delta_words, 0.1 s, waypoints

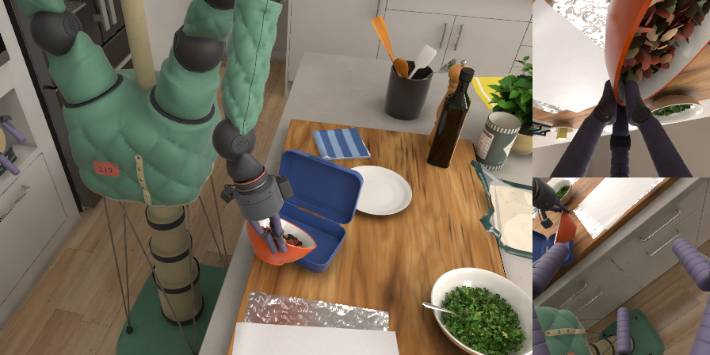R -458 530 640, 75 47 -46, -47 -11 -88, 102. L 32 702 605, 34 92 -21, 23 13 96, 9. Camera 905, 1 65 76, 100 -1 0

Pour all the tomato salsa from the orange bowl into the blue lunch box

R right 0 tipaway 0 open 1 L right 24 up 15 away 16 tipnear 14 cw 1 tipleft 7 close 9
